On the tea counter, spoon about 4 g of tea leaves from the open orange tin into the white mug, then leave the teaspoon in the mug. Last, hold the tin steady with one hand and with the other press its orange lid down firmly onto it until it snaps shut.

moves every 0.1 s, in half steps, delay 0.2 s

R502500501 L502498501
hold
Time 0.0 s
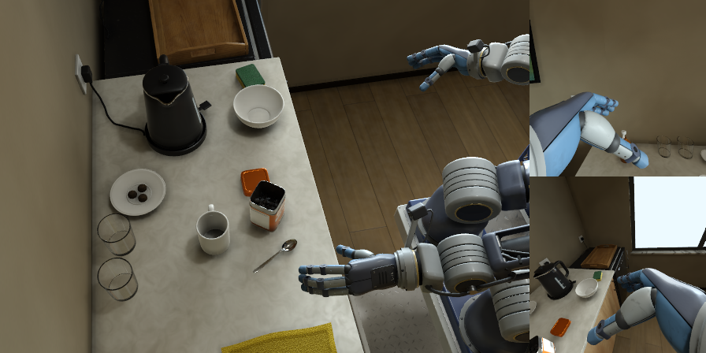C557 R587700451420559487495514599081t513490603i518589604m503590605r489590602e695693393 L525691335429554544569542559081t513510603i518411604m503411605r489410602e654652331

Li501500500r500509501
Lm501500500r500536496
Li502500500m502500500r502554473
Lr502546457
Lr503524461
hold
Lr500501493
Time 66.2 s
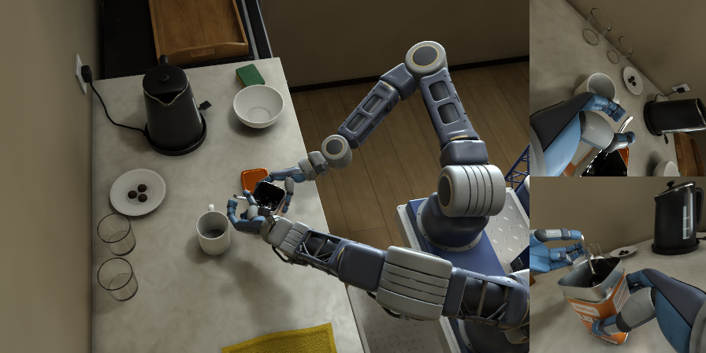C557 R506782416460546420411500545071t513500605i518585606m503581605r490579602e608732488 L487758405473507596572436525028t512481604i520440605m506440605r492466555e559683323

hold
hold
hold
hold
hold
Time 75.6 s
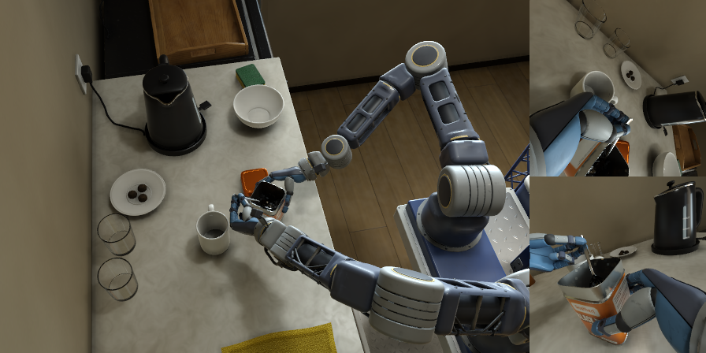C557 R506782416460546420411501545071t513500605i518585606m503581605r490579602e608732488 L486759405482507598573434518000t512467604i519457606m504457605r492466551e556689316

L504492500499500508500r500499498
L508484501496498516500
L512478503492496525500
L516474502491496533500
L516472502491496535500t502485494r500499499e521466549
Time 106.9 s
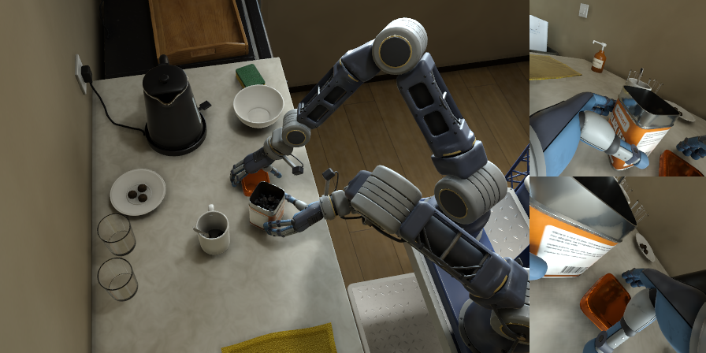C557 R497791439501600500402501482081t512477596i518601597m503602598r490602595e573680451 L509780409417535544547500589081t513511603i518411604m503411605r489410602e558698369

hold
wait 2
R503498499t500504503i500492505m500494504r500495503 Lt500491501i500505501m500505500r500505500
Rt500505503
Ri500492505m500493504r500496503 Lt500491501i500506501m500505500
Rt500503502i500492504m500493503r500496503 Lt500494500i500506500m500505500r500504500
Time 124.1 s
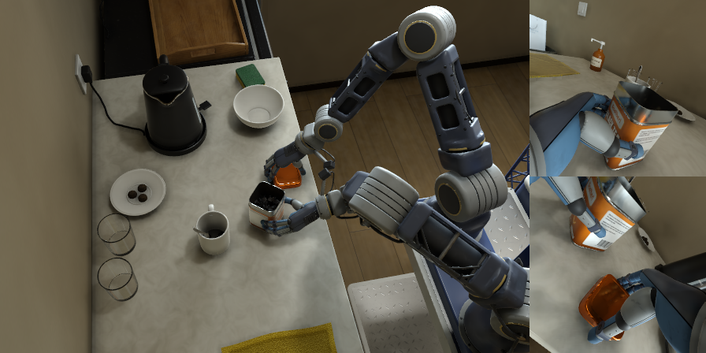C557 R517791444501600500401501484081t512491604i517584606m503588605r489584602e587676456 L508781410417535544547500589068t513500604i518419605m503419605r490420602e557700369

Rt501515503i500489501
Rt501517503m500495500r500499500
Rt501518503r500498500
R499490504t501519503i499489501
R497474512499496502500t501521503i499488501
R494452515499492502500
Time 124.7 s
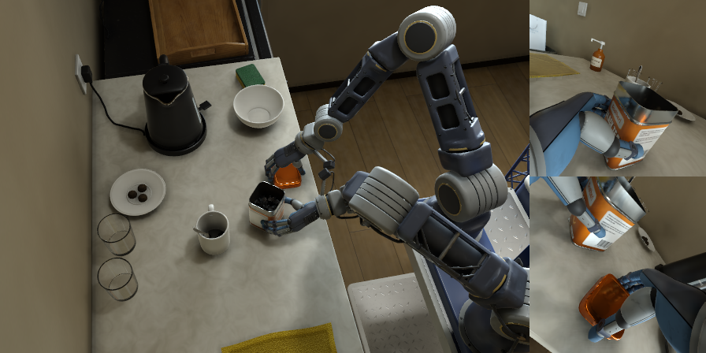C557 R517791444501600500401501484078t513492604i518583605m504584606r489583602e587676456 L508781410417535544547500589068t513500604i518419605m503419605r490420602e557700369

R492432514500486500500t500522503i500486502m500496501r500497501
R489420506500482500500
R488414502500482500500
R490414494500480500500
R489416485500476500500
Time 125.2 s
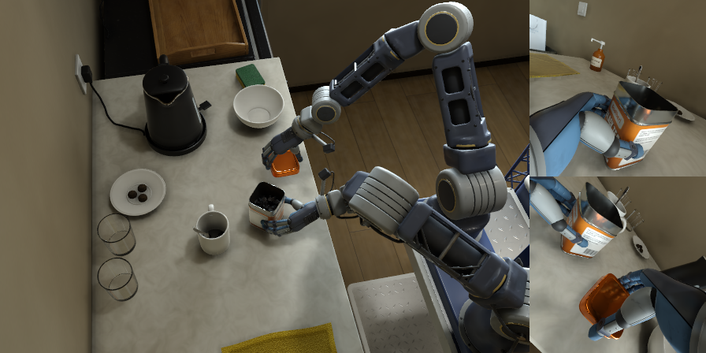C557 R515778447501600500403501475078t513494605i517583605m503584606r489583602e598675460 L508781410417535544547500589068t513500604i518419605m504419605r490420602e557700369

R488428471499472502500
R486444458500468500500
R486460447500466500500e486524518
R485474440500464500500t499520503m500495500r501498500
R486486437500464500500
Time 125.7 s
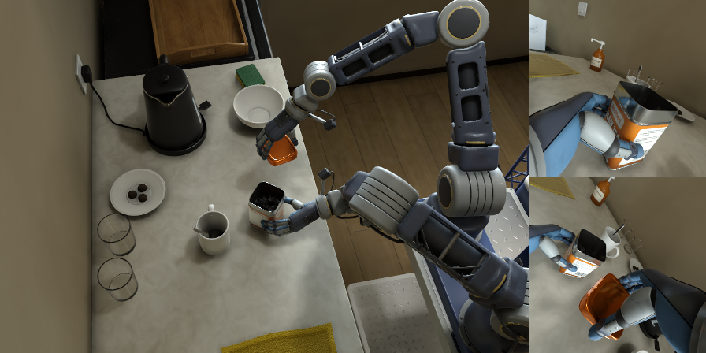C557 R511758442501600501412501453078t513494605i518583605m503584606r489583602e606676463 L508781410417535544547500588068t513500604i518419605m504419605r490420602e557700369

R486494432500464500500
R486498432500464500500
R488498433500464500500
R489500435500466500500
R489500440500470500500
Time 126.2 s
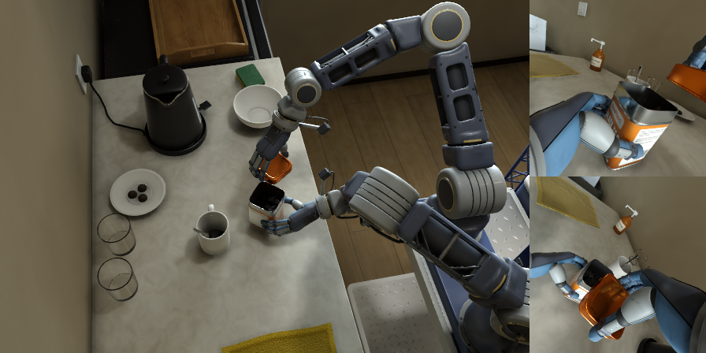C557 R507755425501600501432501427078t512493604i518583605m503584606r490583602e597683466 L508781410417535544547500588068t513500604i518419605m504419605r490420602e557700369

R491506451500476500500
R495514468500484500500
R500514485500492500500
R503506493
R503500497t501520503m500496500r500497501
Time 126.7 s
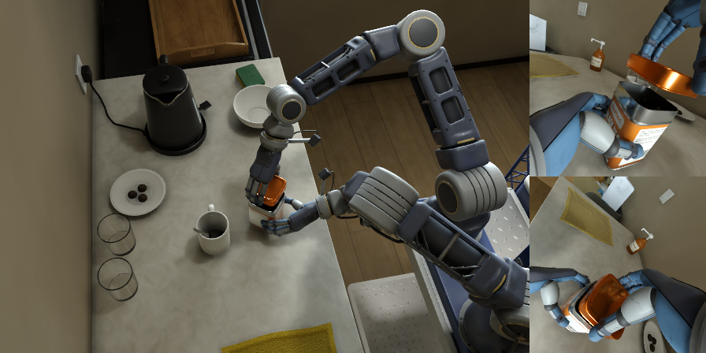C557 R503757411501600501452502412078t512493604i518583605m503584606r490583602e585688466 L508781410417535544547500588068t513500604i518419605m504419605r490420602e557700369

hold
hold
hold
hold
hold
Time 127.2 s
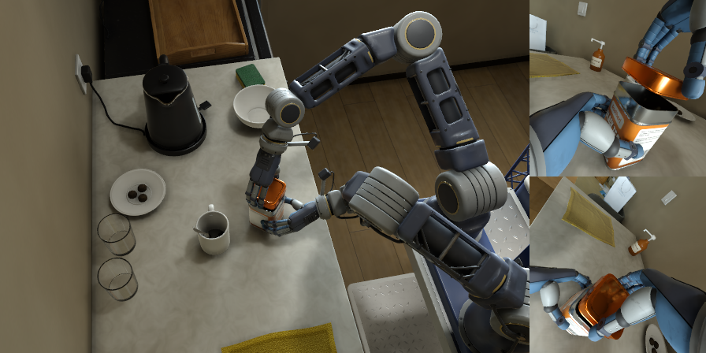C557 R503758411501600501453502412078t513493604i518583605m503584606r489583603e585689466 L507781410417535544547500589068t513500604i518419605m504419605r490420602e557700369

R503504493512498503500
R504510489524498505500
R505512487526500506500
R506514491517500505500
R504512495509500504500
R503510499
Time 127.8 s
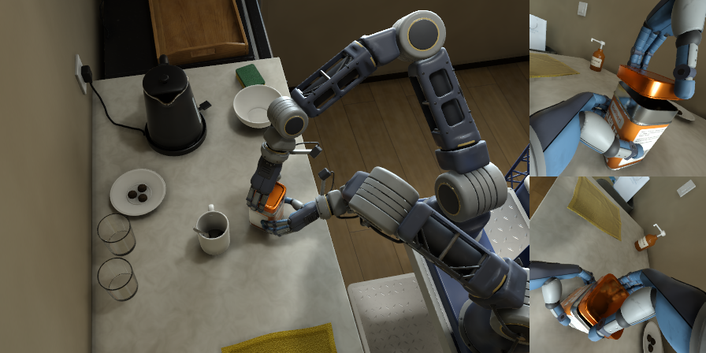C557 R504760409498599516453513413078t513493604i518583605m503584606r489583603e583682460 L508781410417535544547500589068t513500604i518419605m504419605r490420602e557700369

R501504503
R502500507 Lt501477499
R500498511
R498498510
R500500506494500498500
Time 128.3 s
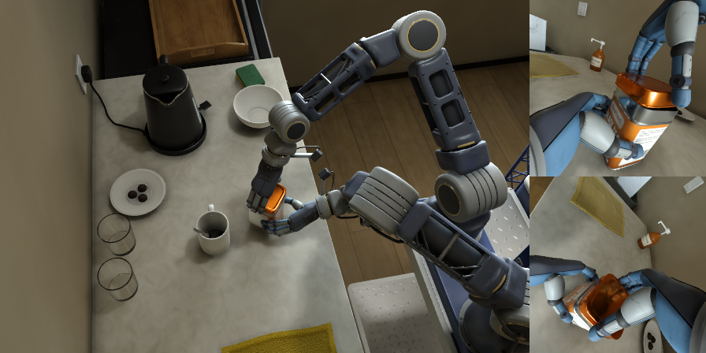C557 R504762410497598518453514413078t513493604i518583605m503584606r489583603e583681458 L508781410417535544547500588068t513500604i518419605m504419605r490420602e557700369

R500502504487500495500
R500506504484500496500t499518502i499485501r500498500
R501508503486500497500
R502508501491500496500
R503508497496500499500
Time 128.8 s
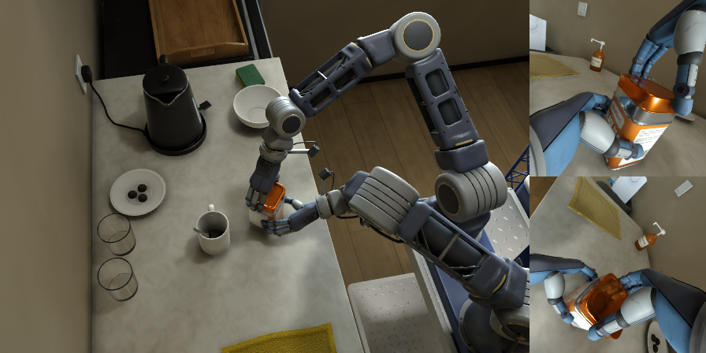C557 R503764411499600509453508412078t514493604i517583605m504584606r489583603e582686463 L508781410417535544547500588068t513500604i518419605m504419605r490420602e557700369

R504506495t498519503
hold
R503500497
hold
hold
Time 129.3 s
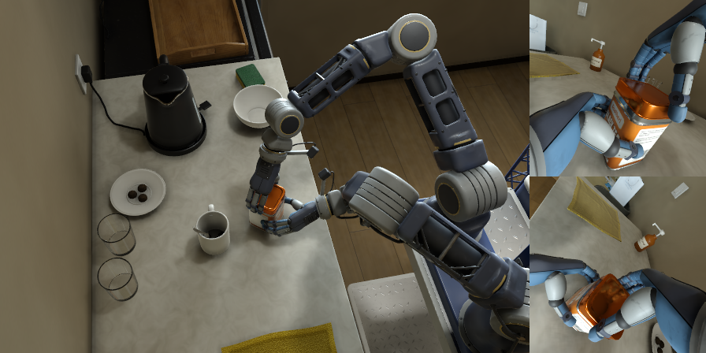C557 R503766411500600506453506412078t512493604i517582605m503584606r489582603e582689465 L508781410417535544547500589068t513500604i518419605m504419605r490420602e557700369

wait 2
Rt500509502i500493501m500498500r500499500
Rt501500500i500499500m500499500r500499500
Rt500498499i500502500m500502500r500502500
Rt500497499i500504500m500505500r500503500
Rt500495498i500509498m500508499r500508499
Rr500508499
Rt500498499i500504498
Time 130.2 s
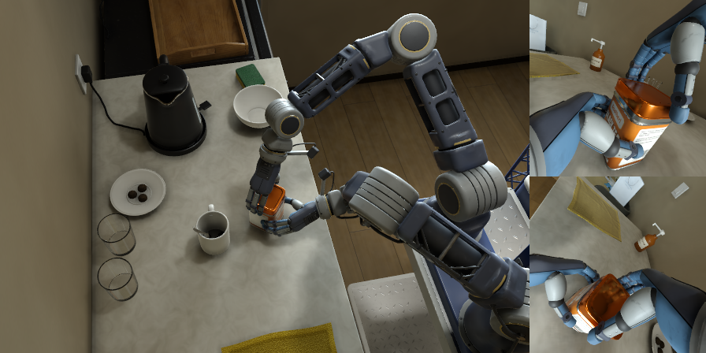C557 R503766411500600507453506412081t512490603i517586605m503587606r489585603e582689465 L508781410417535544547500588068t513500604i518419605m504419605r490420602e557700369

hold
R503494499
R503488499
R502480501
R502472501
